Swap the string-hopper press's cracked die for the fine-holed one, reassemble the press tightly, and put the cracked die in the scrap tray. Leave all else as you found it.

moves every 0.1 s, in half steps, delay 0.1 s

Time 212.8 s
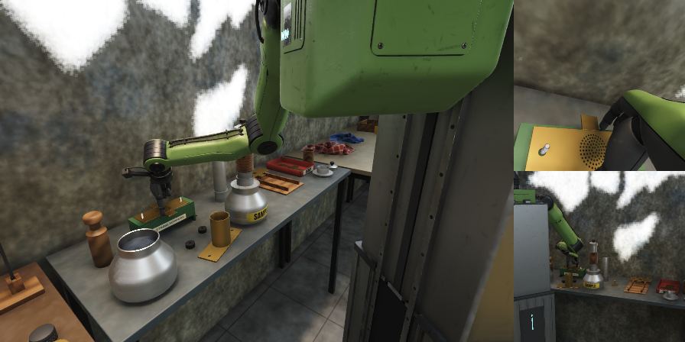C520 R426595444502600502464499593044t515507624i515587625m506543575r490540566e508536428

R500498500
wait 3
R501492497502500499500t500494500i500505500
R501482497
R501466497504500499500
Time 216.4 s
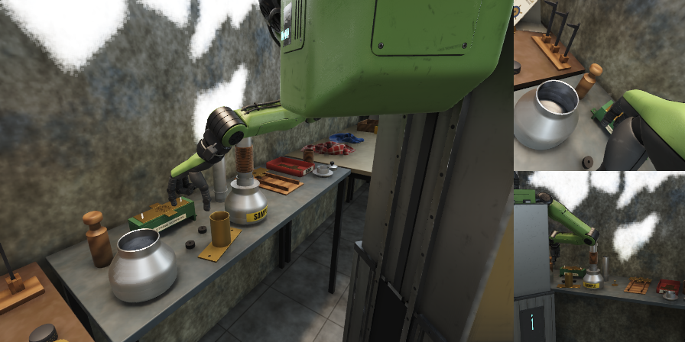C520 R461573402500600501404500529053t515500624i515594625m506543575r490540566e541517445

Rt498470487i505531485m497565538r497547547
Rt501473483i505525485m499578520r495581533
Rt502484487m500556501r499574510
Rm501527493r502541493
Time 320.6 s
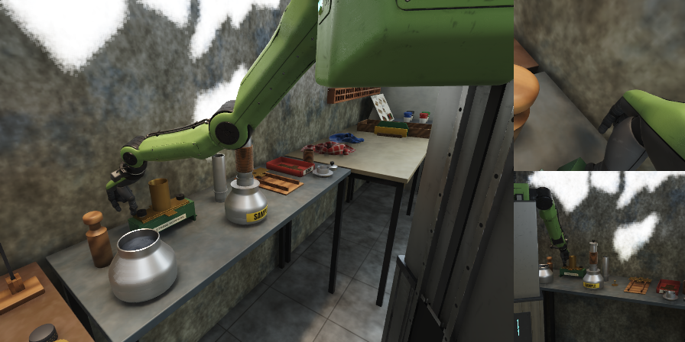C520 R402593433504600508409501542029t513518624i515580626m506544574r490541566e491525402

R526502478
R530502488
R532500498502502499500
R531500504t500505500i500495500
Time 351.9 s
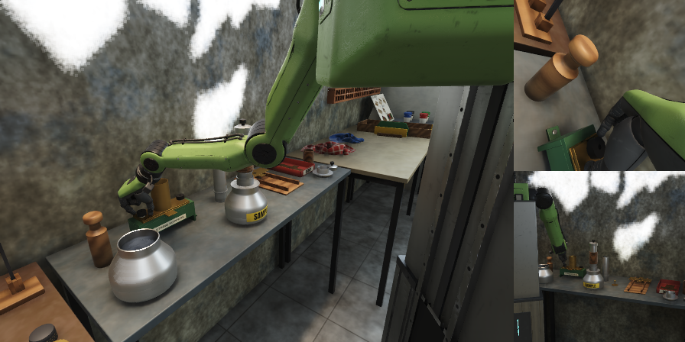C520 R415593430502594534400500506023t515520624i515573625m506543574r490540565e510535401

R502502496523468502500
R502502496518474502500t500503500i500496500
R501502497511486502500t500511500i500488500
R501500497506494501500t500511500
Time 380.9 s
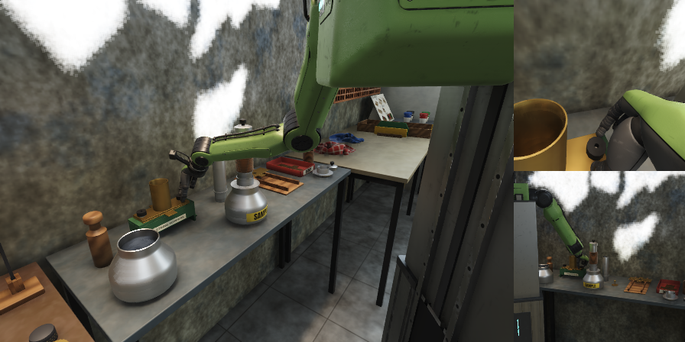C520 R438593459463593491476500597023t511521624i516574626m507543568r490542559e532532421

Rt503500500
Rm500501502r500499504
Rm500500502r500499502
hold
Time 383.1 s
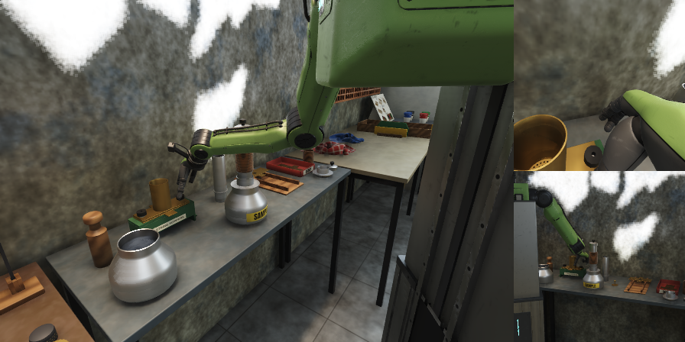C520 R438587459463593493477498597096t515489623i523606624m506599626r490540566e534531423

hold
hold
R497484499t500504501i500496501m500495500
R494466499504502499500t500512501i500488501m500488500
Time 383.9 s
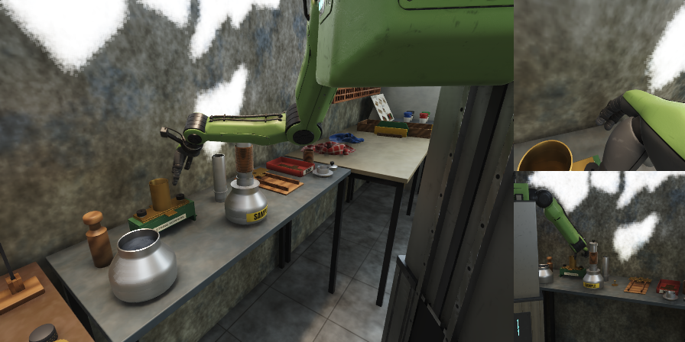C520 R435572457465594498477494597073t515503624i524591626m506591625r490540566e533529425

R461454444512466475500t500505500i500497500m500497500r500500501
R456488440510458475500m500495500r500500501
R453512440509456477500t500504500i500499500m500497500
R451520439507454478500t501521498i499490500m500489499r500500498
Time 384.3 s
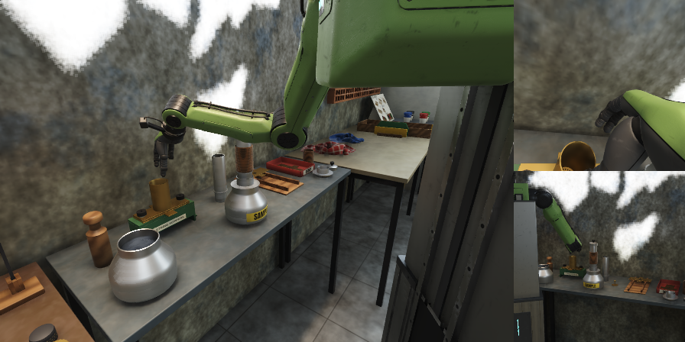C520 R428565446483598499451492587063t515509624i524588626m506587625r490540566e524530421

R451522436507454481500t500498500i500498500m500499500r500500499
R449520433509454485500r500500501
R448518431508452487500r500500501
R448514429510452486500
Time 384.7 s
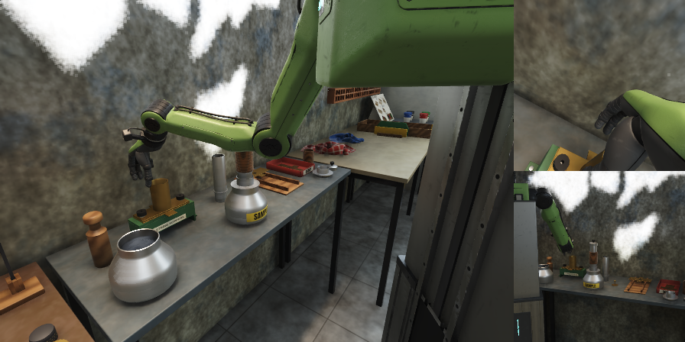C520 R418569433496600501425496565059t515511624i524585626m506584625r490540566e513533411

R450510427511452488500
R449506426512452492500
R448504424513452494500
R451504425513454494500
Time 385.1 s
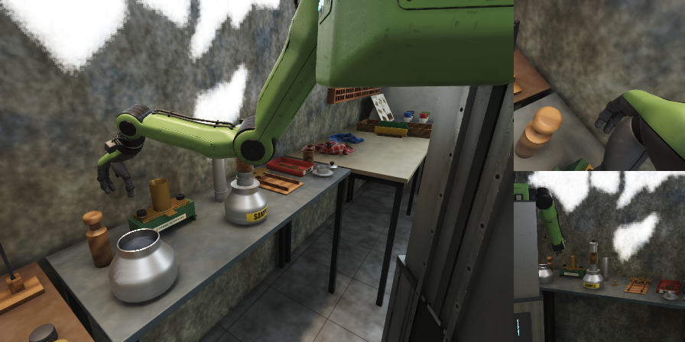C520 R407571418502600509406498535062t515508624i524585626m506585625r490540566e503533400

R458504432511458495500
R466506444511466498500
R475510459507476500500
R485514474504484499500
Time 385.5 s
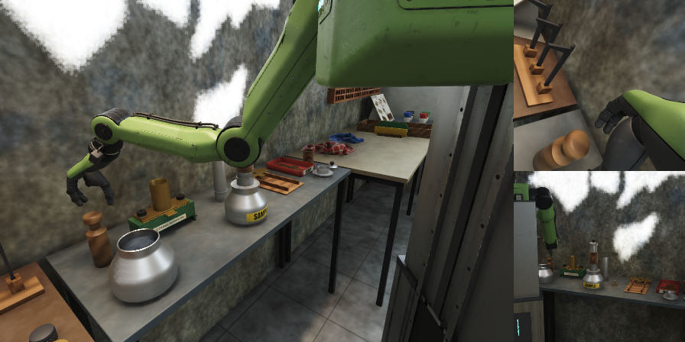C520 R399572406501598517400500508062t515508624i524585626m506585625r490540566e496531391

R493510486
hold
hold
hold
R499514498
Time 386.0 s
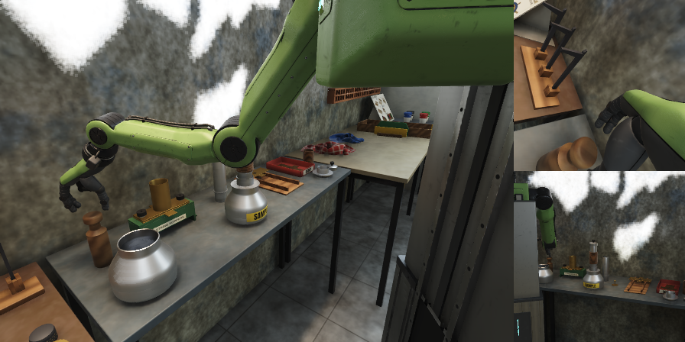C520 R398574403500598519400500503062t515508624i524585626m506585625r490540566e494531389

R499526498
R499530498500500500500
R502528499
R502522499500500500500
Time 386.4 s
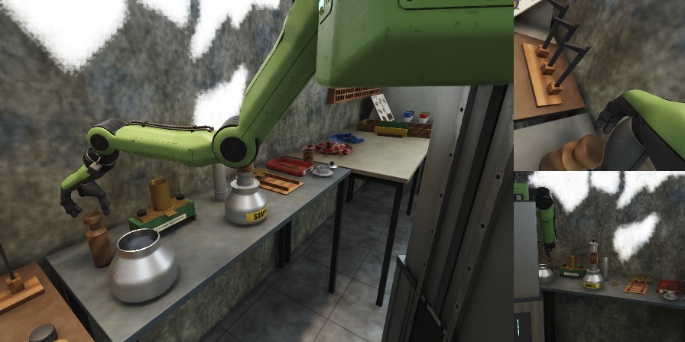C520 R397579403500598518400500503062t515508624i524585626m506585625r490540566e494531388

R500514500
R499506498
R499502498
hold
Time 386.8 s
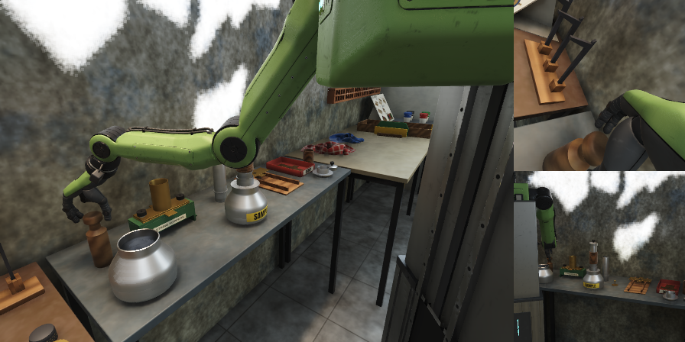C520 R398582403501598518400500503062t515508624i524585626m506585625r490540566e494531388

Rt500510500i500493500m500492500
Rt500514500i500489500m500488500
Rt500513500i500489500m500488500
Rt500511500i500488500m500488500
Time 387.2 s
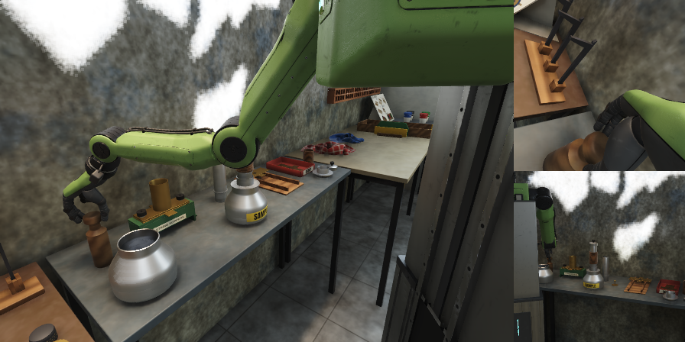C520 R397582403500598518400500503041t515520625i524576626m506575625r490540566e494531388

Rt500500499i500498500m500499500
Rt500507498i500498499m500497498r500500498
Rt501516496i499496498m500495497r500500497
Rt501518496i499494498m500493497r500500497
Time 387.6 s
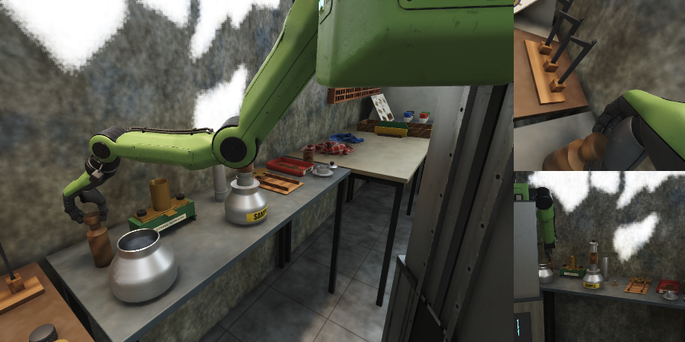C520 R397582403500598518400500503038t515520624i524573625m506574625r490540565e494531388

Rt501518496i499491498m500490497r500500497
Rt500511498i499494499m500492498r500500497
Rr500500497
Rr500500497
Rm500493499r500501497
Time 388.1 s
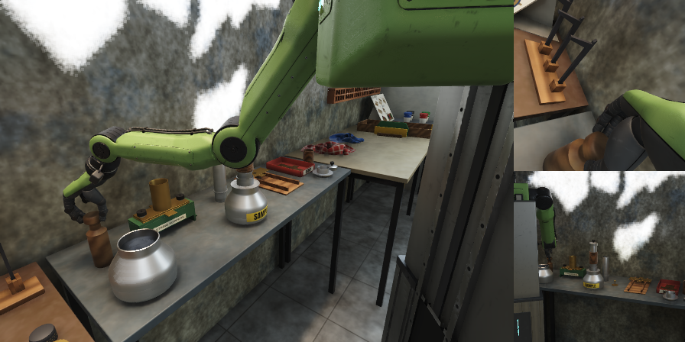C520 R397582403500598518400500503037t515521624i524572625m506574625r490540560e494531388

hold
hold
R500498500r500501498
hold
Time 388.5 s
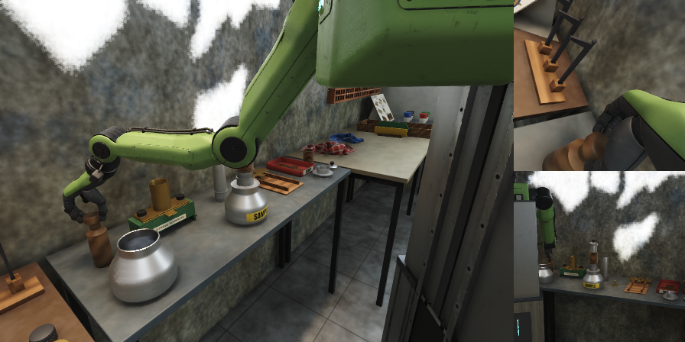C520 R397582403500598518400500503037t515521624i523572625m506574625r490541558e494531388

hold
R500490500
R500480500
R500466500
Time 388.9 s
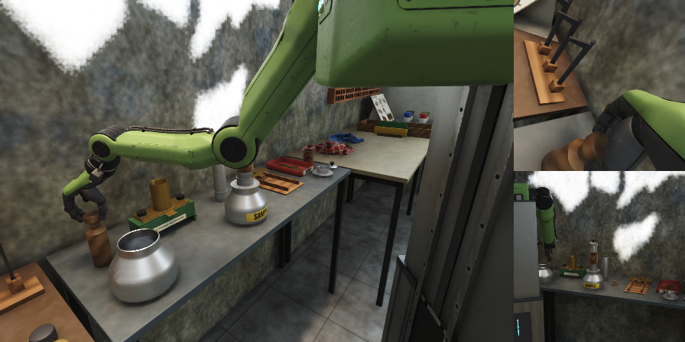C520 R397580403500598518400500503037t515521624i523572625m506574625r490542556e494531388

R502452503500504500500
R508428523499510498500t500514497m500492497r500501500
R515412545501518497500t500516497i500493499m500491497
R525408565499524496500t501517496i499492499m500490497
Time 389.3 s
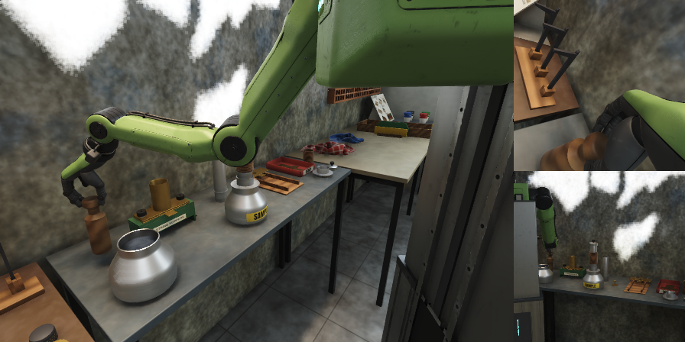C520 R399566408502598518400501510037t515521624i524572625m506574625r490543556e494530392

R534414574499530496500
R540418579499534496500
R544420581501538497500
R550422580502540499500
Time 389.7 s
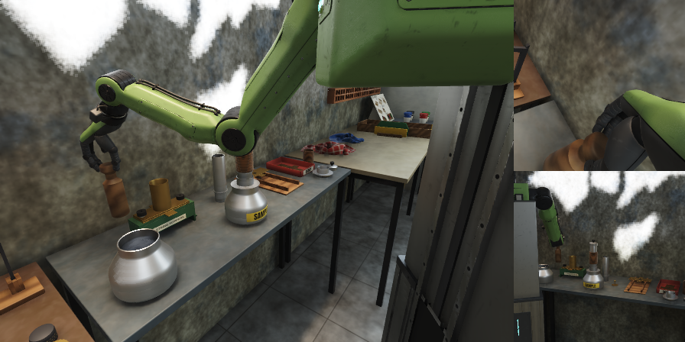C520 R406551421508598516405503530037t515521624i524572625m507573625r490543556e494527400

R555422576502540499500
R560424573503542501500
R564432568501542502500
R558458555501538502500
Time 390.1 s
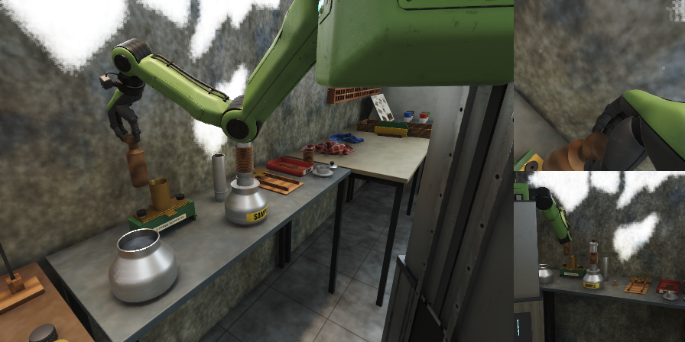C520 R419534438512598514420502560037t515521624i524572625m507573625r490543556e497522415

R548486540501528502500
R531510525503516501500
R518522512501508502500
R507518503
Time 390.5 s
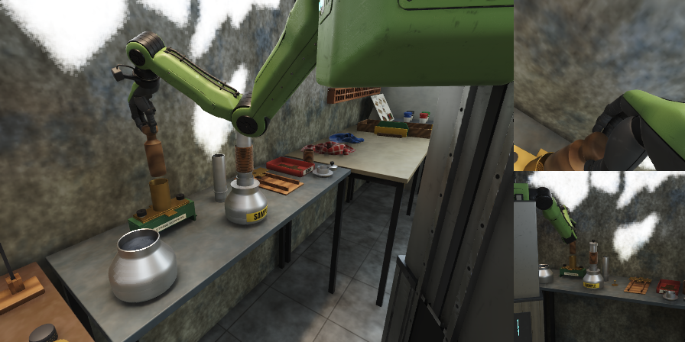C520 R426533444513598513429500570037t515521624i524572625m507573625r490543556e501521420

hold
hold
R497504499499500498500
R497508499499502498500
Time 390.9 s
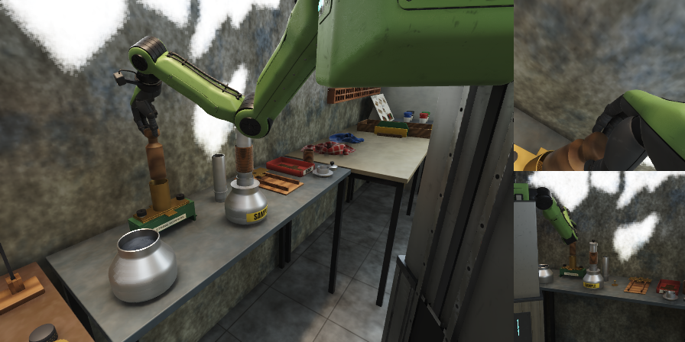C520 R426535444513598513429500571037t515521624i524572625m507573625r490543556e503522420

R498508501498502501500
R498508501
hold
hold
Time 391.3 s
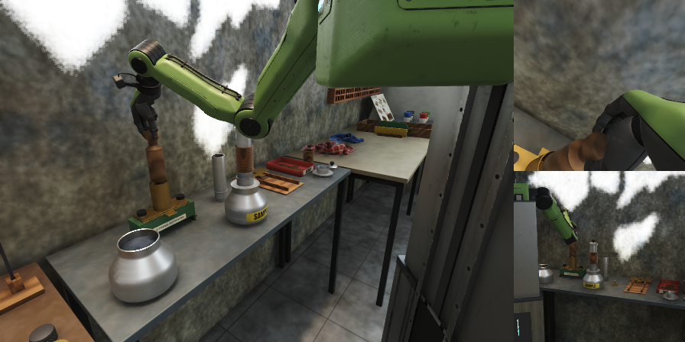C520 R426537445512599512430500571037t515521624i524572625m507573625r490543556e503522420

hold
R502500499500502500500
R502502499498504501500
R502508499
R502512499
